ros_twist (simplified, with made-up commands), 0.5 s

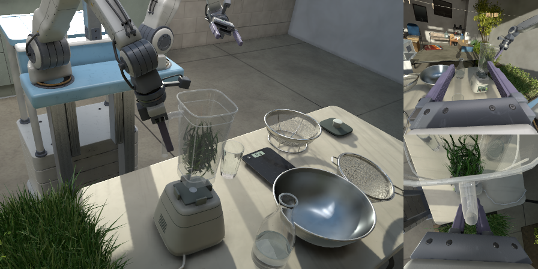R 760 -35 371, 9 30 -95, 94 -33 -1, 17. L 451 389 495, 90 -43 -7, -40 -88 25, 80. Camera 1365 -420 890, -64 52 -56, 57 82 11

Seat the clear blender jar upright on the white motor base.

right_twist: {linear: {x: -0.001, y: -0.002, z: 0.000}, angular: {x: 0.02, y: -0.01, z: -0.02}}
right_gripper: {position: 0.000}
left_twist: {linear: {x: 0.000, y: 0.000, z: 0.000}, angular: {x: 0.00, y: 0.00, z: 0.00}}
left_gripper: {position: 0.080}
